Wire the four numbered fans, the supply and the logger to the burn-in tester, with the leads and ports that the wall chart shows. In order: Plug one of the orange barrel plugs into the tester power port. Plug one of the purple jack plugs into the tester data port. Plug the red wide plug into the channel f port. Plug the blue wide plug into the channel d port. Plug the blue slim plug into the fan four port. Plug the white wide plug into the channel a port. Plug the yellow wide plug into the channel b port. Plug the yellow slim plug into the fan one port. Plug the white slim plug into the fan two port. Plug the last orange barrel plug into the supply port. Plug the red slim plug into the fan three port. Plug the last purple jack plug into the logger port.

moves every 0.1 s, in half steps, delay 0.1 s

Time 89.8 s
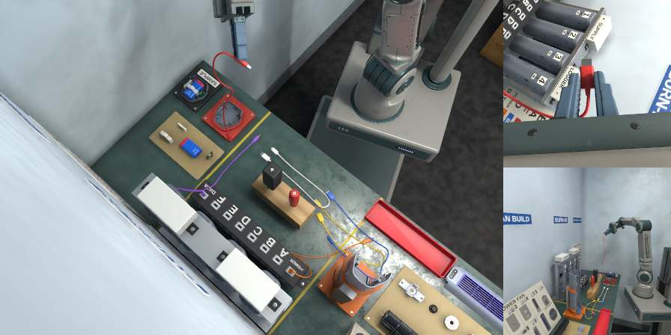C569 R487699388509547412533415459015e569674424

R565530539484488506500
R556522535487488505500
R548522529488490504500
R544526524488490504500e525502527
R536530518488494504500
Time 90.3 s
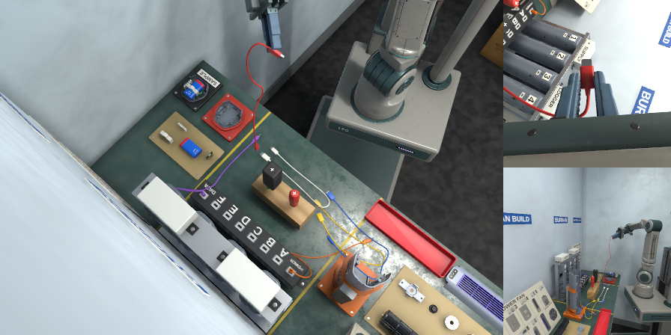C569 R500705396515536408540413472015e578674432

R529532511488494504500
R515522506493498503500
hold
hold
hold
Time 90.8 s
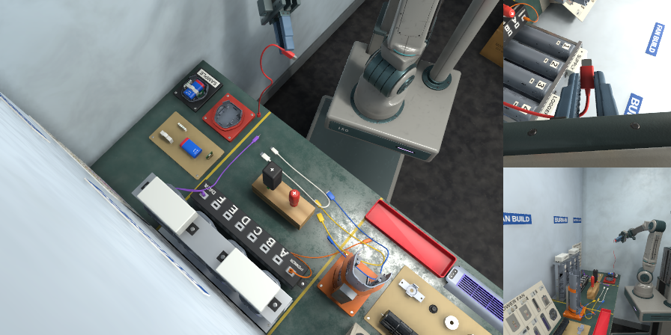C569 R505710398516531406543412479015e580675434

hold
hold
hold
hold
hold
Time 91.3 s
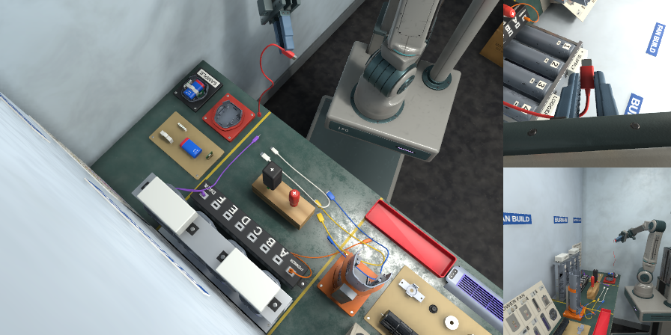C569 R505710398516531406543412479015e580675434

hold
hold
hold
hold
hold
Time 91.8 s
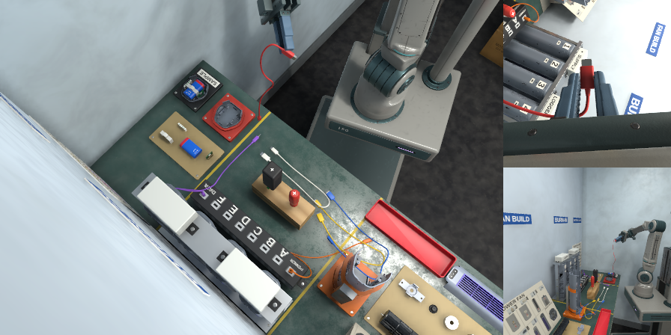C569 R505710398516531406543412479015e580675434

hold
hold
hold
hold
hold
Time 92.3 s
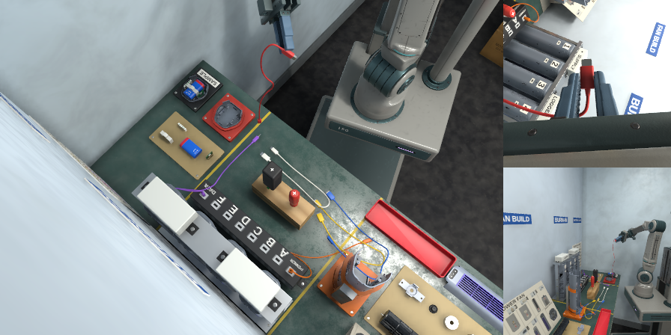C569 R505710398516531406543412479015e580675434

hold
hold
hold
hold
hold
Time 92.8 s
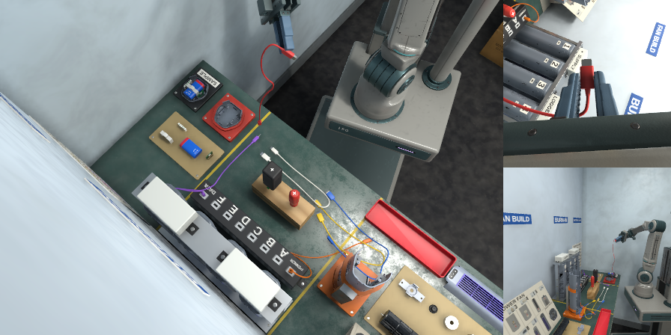C569 R505710398516531406543412479015e580675434

hold
hold
hold
hold
hold
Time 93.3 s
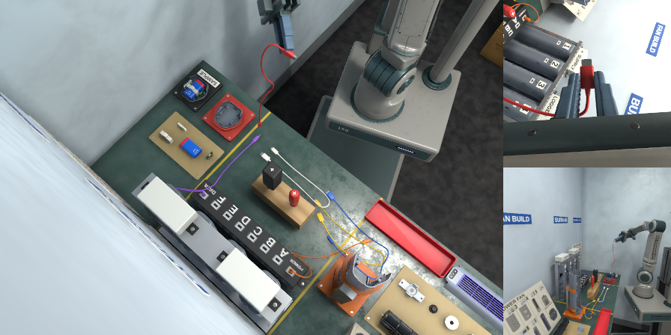C569 R505710398516531406543412479015e580675434

hold
hold
hold
hold
hold
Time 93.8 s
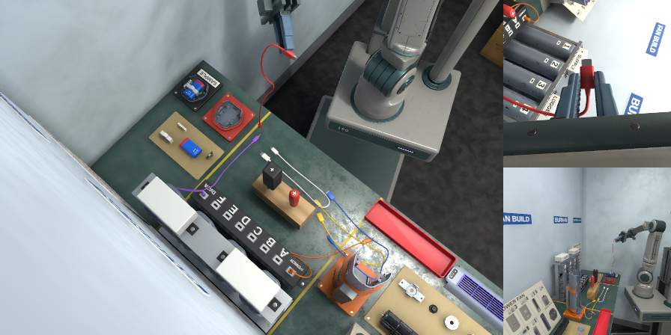C569 R505710398516531406543412479015e580675434

hold
hold
hold
hold
hold
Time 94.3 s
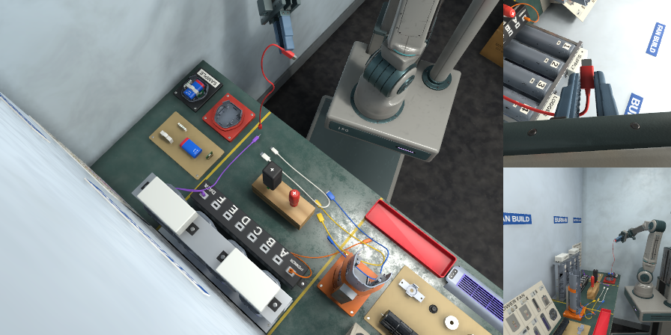C569 R505710398516531406543412479015e580675434

hold
hold
hold
hold
hold
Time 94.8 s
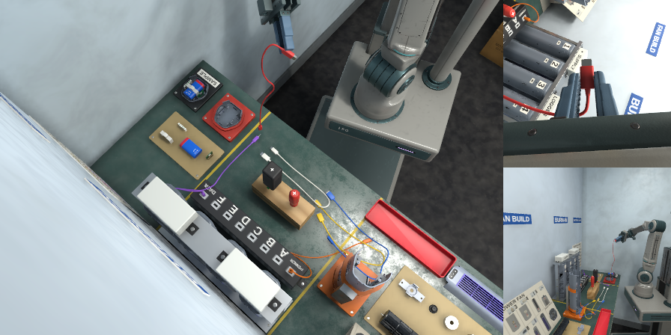C569 R505710398516531406543412479015e580675434

hold
hold
hold
hold
hold
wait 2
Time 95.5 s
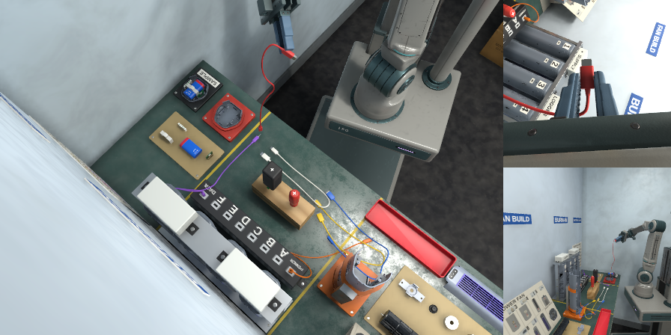C569 R505710398516531406543412479015e580675434

R523502506
R545506512
R556526518499500502500
R547550514
R522576501
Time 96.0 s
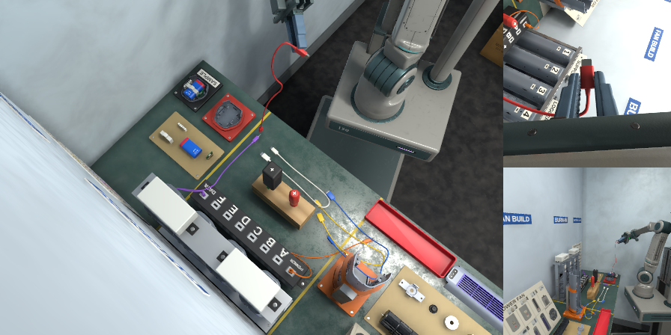C569 R514715401516530406543412479015e589677441

R503588492
R482596477508502503500
R467598464513506506500
R456594449518508513500
R448588436522512518500
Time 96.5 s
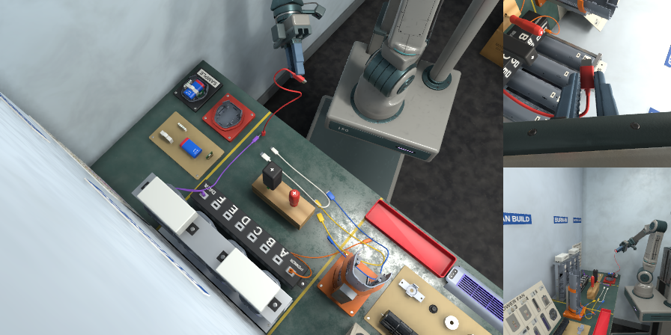C569 R508741393511539408547417470015e579675433

R442584429522516521500
R440578425519518521500
R434572424517520524500
R427566423514522529500
R423558433514518532500
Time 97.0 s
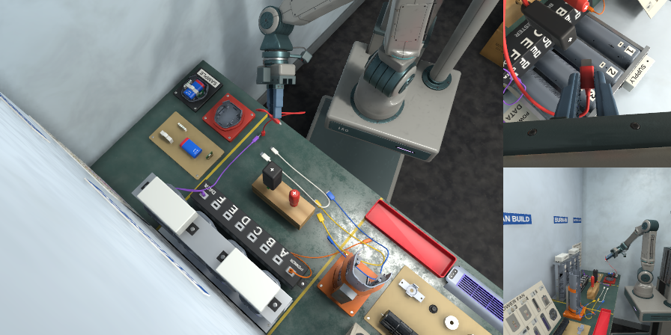C569 R493760374488552415556434451015e570674424

R417552441517514534500
R416550442522510535500
R420552443522506535500
R425558437523504536500
R426562432524504535500
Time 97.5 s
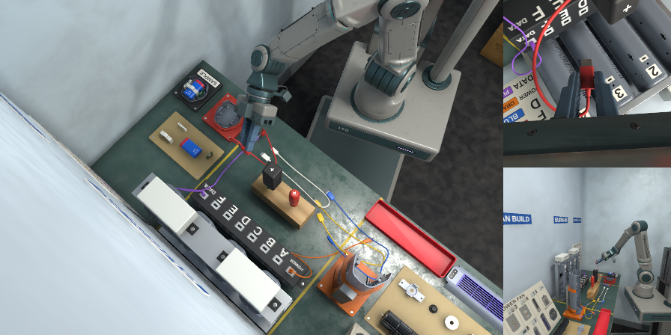C569 R475773361469560426568459439015e558677407

R429564427524504535500
R431564428524502535500
R435566426524502535500
R441566431524502532500
R456570444519502526500
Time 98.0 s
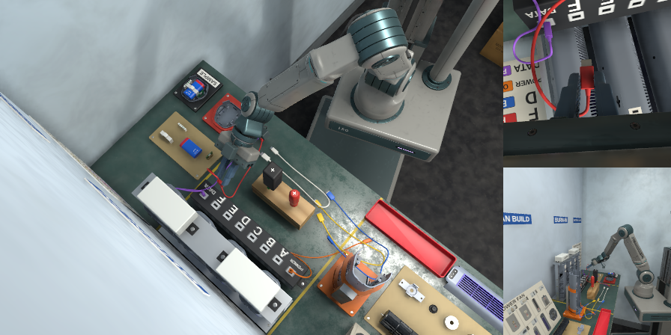C569 R459790344451564440574494433015e548688383

R469572464511502515500
R484564481504502508500
R493548493
R498526499
R500510500
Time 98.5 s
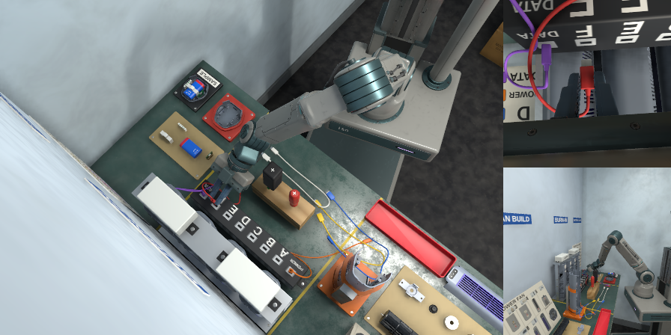C569 R455804340446563444573503432015e543699369

hold
hold
hold
hold
hold
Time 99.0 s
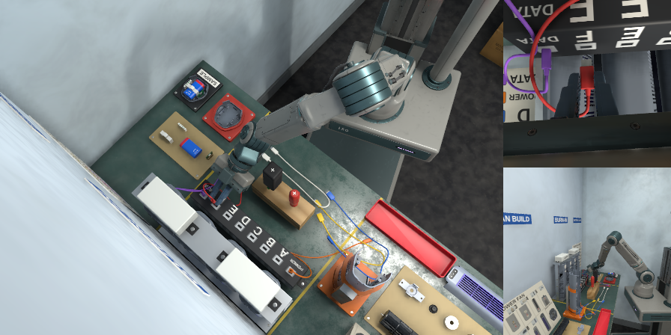C569 R455805340446563444573502432015e543699369

hold
hold
hold
hold
hold
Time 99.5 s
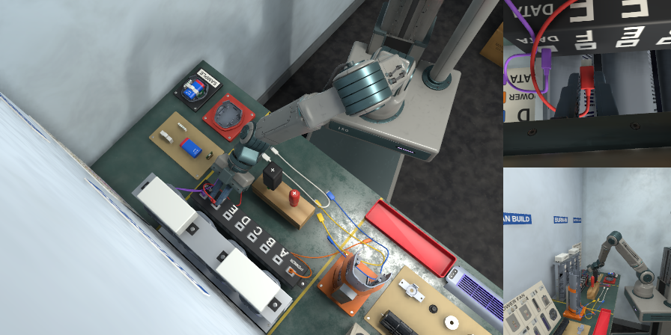C569 R455805340446563444573502432015e543699369

hold
hold
hold
hold
hold
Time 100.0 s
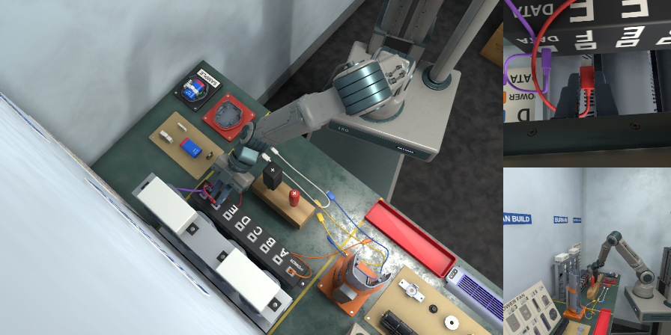C569 R455805340446563444573502432015e543699369

hold
hold
hold
R500510500500498500500
R502520501
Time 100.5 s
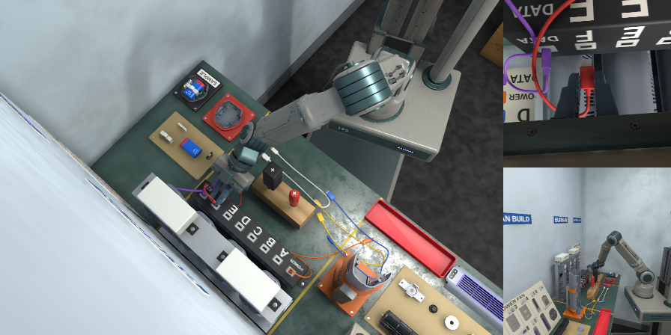C569 R455805340446563444574502432015e542699368

R502524501499498502500
R502518501
R500514500
R500514500
R500512500
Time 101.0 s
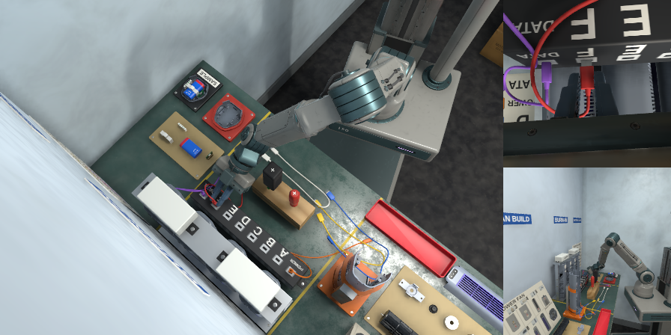C569 R455809340446562443574503433015e540703365

hold
hold
R498514499
R500520500
R500524500
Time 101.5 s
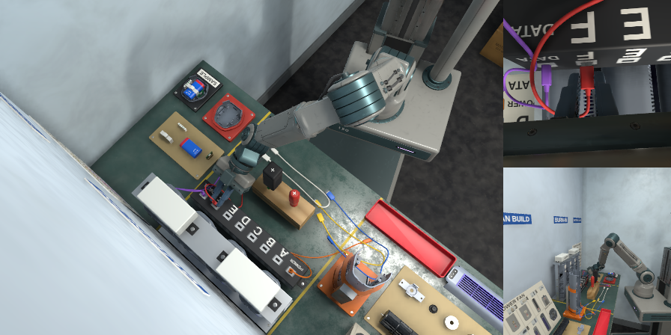C569 R455810340446561442574502433015e540703365

R500528500
hold
R500518500505500496500
R500508500
R500498500
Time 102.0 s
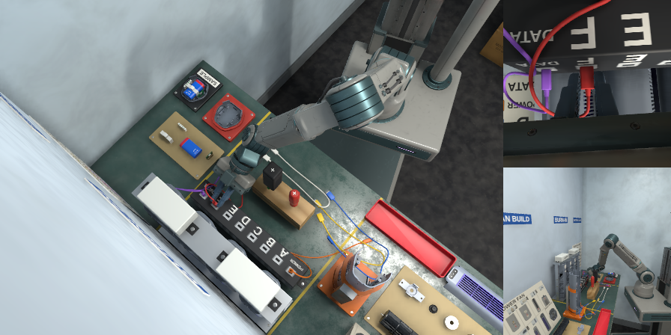C569 R455811340446561442574502433015e539704364

hold
R500496503
hold
hold
R500496503500500500517
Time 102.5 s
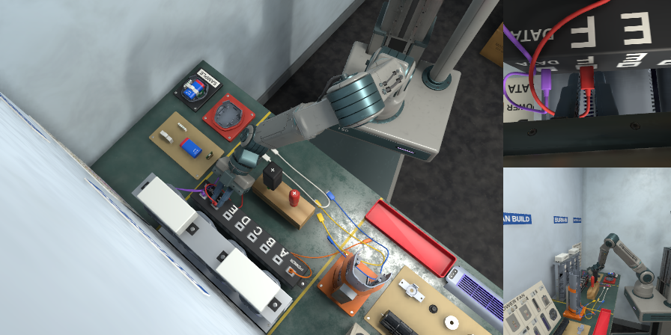C569 R455811340447563443574502433015e540704365

hold
hold
hold
R501488498
R502466501
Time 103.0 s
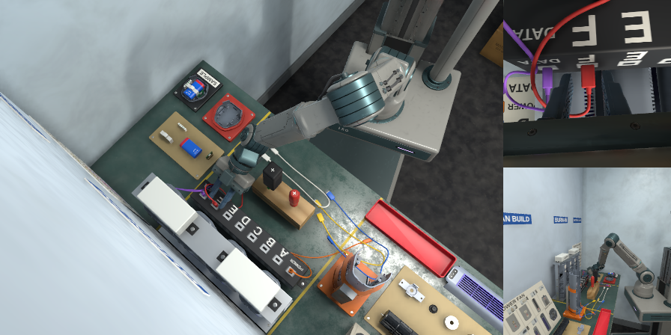C569 R455809340447563443574502433032e540703365

R503440500502500501500
R506422502
R513414499508494506500
R522414496517488510500
R534422490525482513500
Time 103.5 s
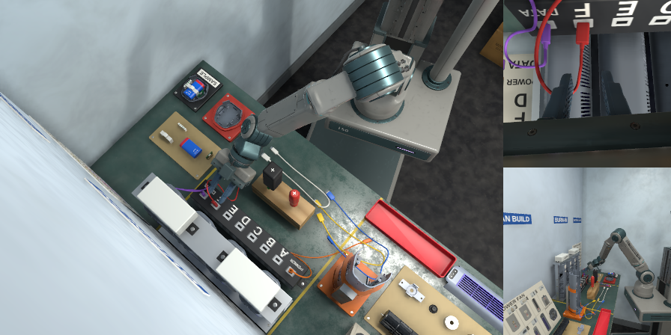C569 R458792340447565445577509437032e550690377

R543430484528480515500
R548442480529480518500
R553450474529480521500
R559462469529480521500
R564474462529482521500
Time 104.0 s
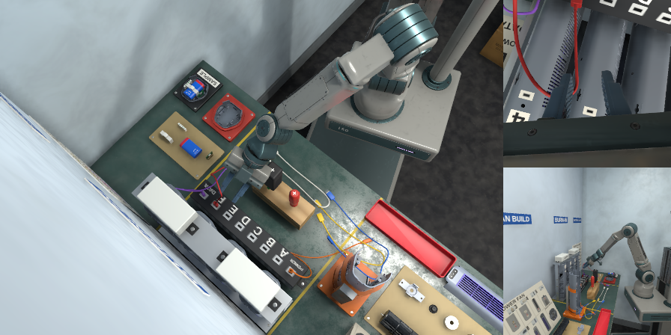C569 R470778334446570453583535456032e564681390

R569488458530482519500
R570502457532482518500
R569514458532482518503
R571524459532484518500
R572532461532484518500e531510470
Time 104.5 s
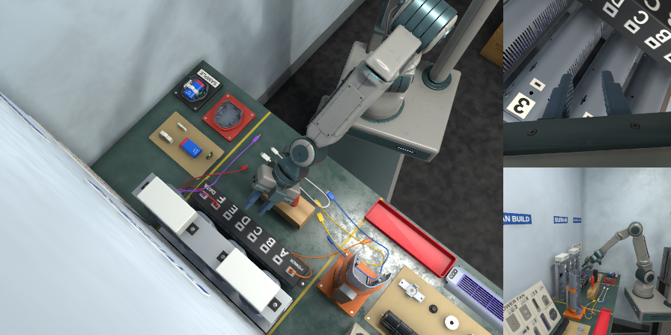C569 R487779324441572463580557482035e571679392

R573536463530482516500e531512463
R571542472531482515500e529514459
R568550480534484514500e525516459
R567556489535484513500e527520455
R565558495535484513500e527522455
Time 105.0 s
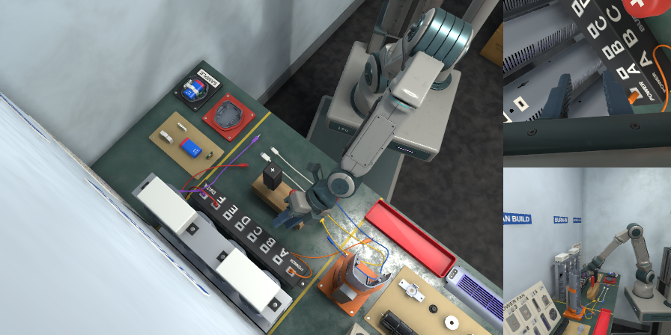C569 R507791317436573476572568515035e578683382

R562560502533484512500e528524454
R560564509535484510500e528528454
R558564512536484508500
R557564516536484508500
R555566519535484510500
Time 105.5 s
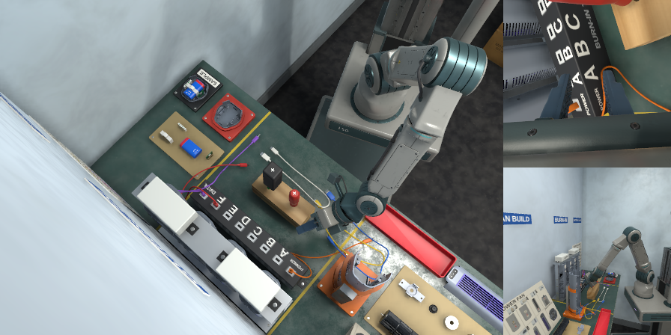C569 R521807320432572489562565545035e585689371

R553570523535484510500
R540572523530488506500
R517576524519492504500
R497570522510496503500e526552447
R489556519504498501500e521546456
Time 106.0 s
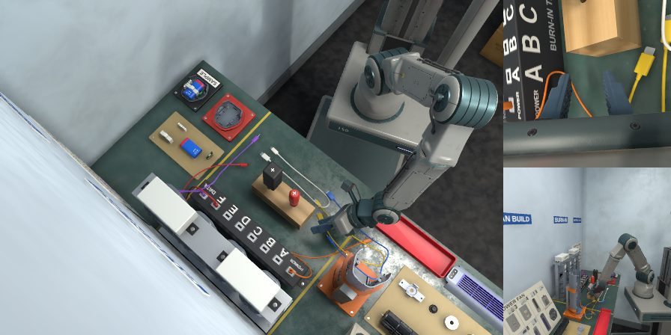C569 R527825326429570497554558561035e593701357

R492536511e514528473
R493516507
hold
R500500500
hold
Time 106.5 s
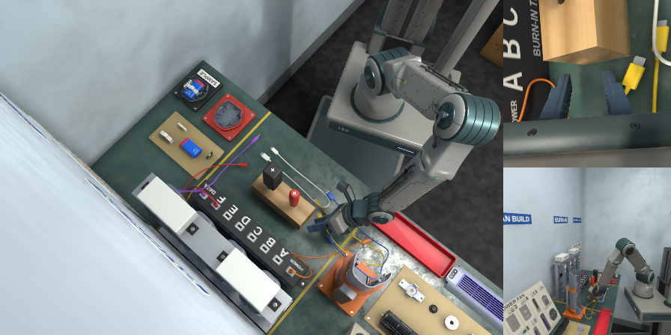C569 R526828327429570496554558561035e594705353

R499500502
R487500511
R475500521
R467500528
R466500530
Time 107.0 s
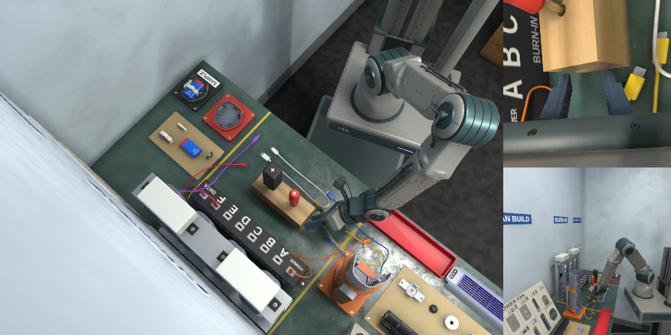C569 R522828331429571496554558561035e593705353

R464502533501502498500
R461500534
R461498534
R461500534500500500500
R461500534
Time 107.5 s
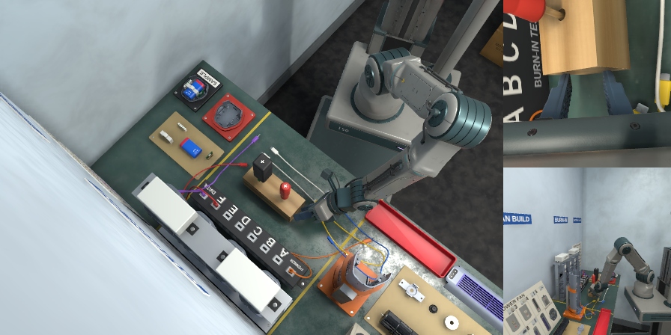C569 R513828338430571496555557561035e588704353

R463500535
R465498532
R467500528
R477500518
hold
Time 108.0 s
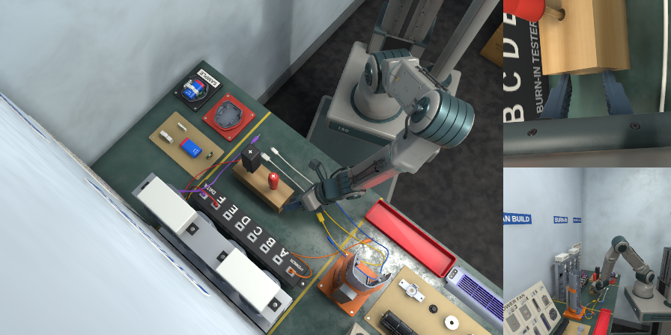C569 R507828344430571496555557561035e580703353

hold
hold
hold
hold
hold
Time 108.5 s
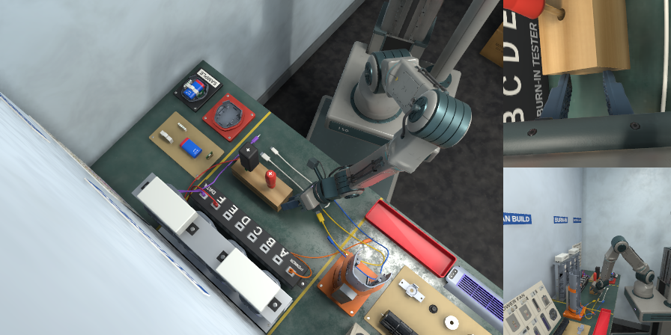C569 R507828344430571496555557561035e580703353

hold
R495498504
R487498511
R479500519
R470500525
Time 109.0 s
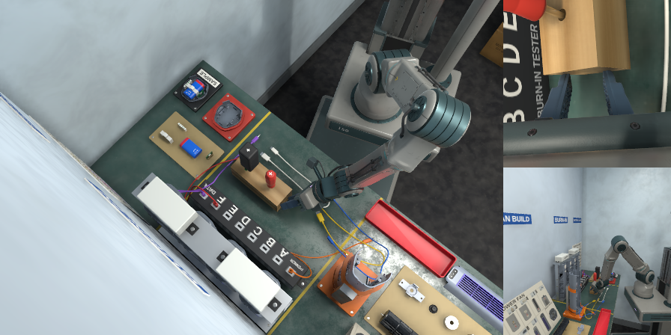C569 R505828346430571496555557561035e578703353

R469500527
R471500526
R474500523
R482500514
hold
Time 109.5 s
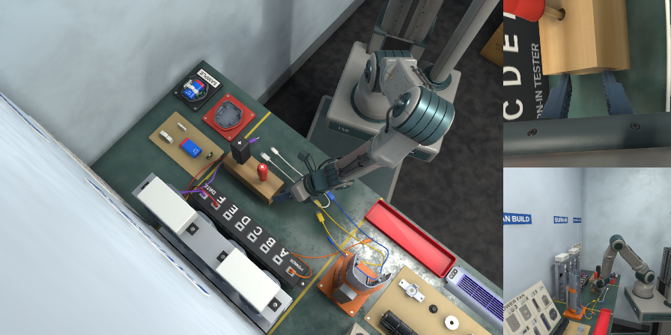C569 R500828350430572496555557561035e571702355

hold
hold
hold
hold
hold
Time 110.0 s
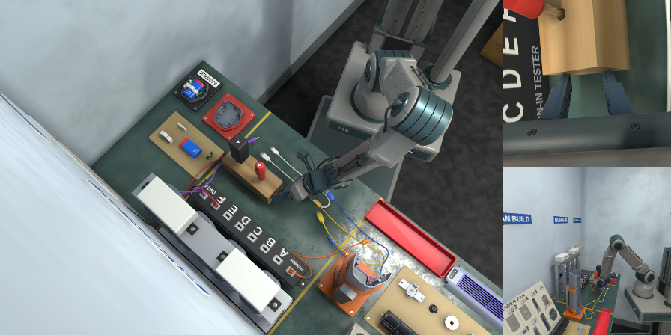C569 R500828350430571496555557561035e571702355

hold
hold
R509486491
R521472481
R528470468496496495500
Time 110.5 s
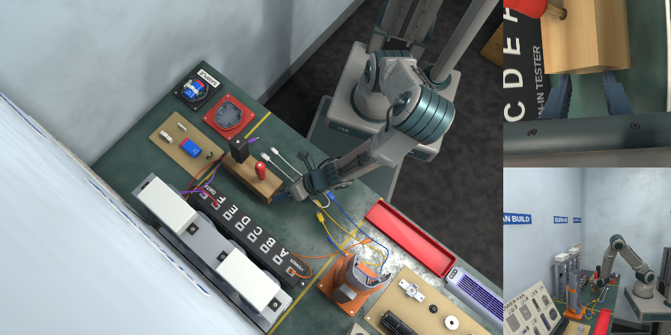C569 R502824348430571496555557561035e575701356

R522484469495490489500
R511510481495486479500
R511528495500486473500
R525532506509494470500
R545524510520500472500
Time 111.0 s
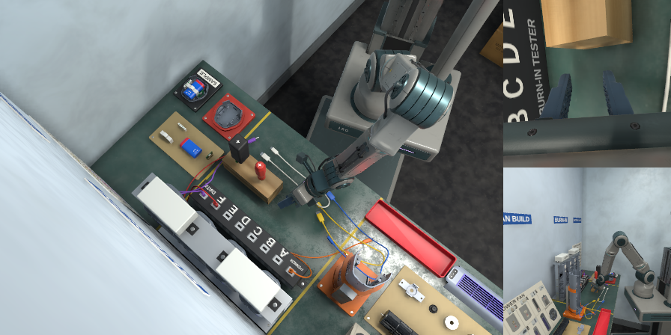C569 R507828346446584492560545566035e570696361

R555514505523504477500
R549506500522506483500
R543502499521508488500
R549498500526510491500e654596460
R560494501532514493500e648606475
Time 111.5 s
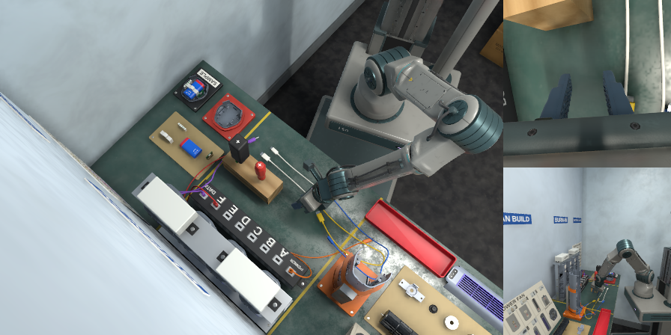C569 R520829346457590513569523569035e604712350

R566490500536516498500e634610488
R566486500538516502497e614604498
R564482499538518505500e590592505
R563480498536518508500e570584508
R560478496535518510500e556574508
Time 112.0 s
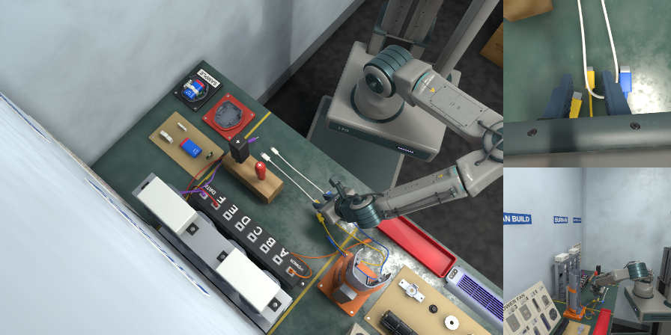C569 R536825345458579545578505562032e631736350

R555476495533518512500e543566506
R544488500532518513500
R534508507528516513500
R517526514519510508500
R502534518
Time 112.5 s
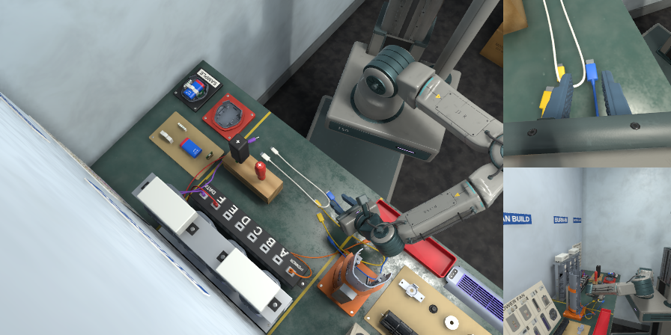C569 R545826346458563566585500553032e638752350

R494528515
hold
R499504502
hold
hold
R499506502500496500490
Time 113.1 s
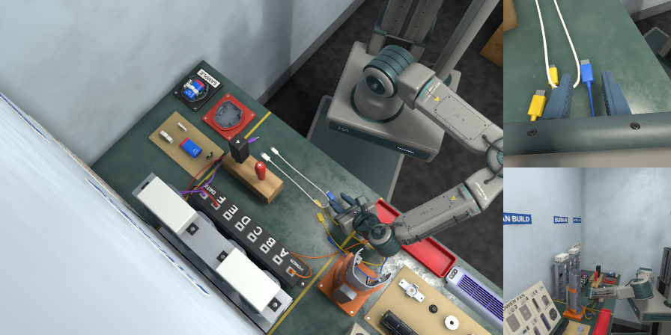C569 R544828348459563566585500553032e638754349

R499514504500490500481
R500520507500488500500
R501522506500488500500e513512509
R500522503e511518505
R502522501
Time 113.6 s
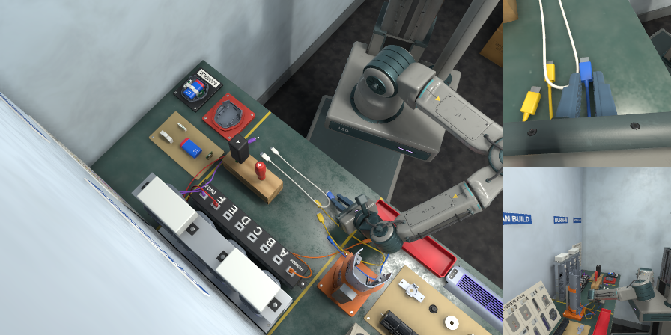C569 R544833349453563563580500560013e640756351

R500514500
hold
hold
R500500500498500499487
hold
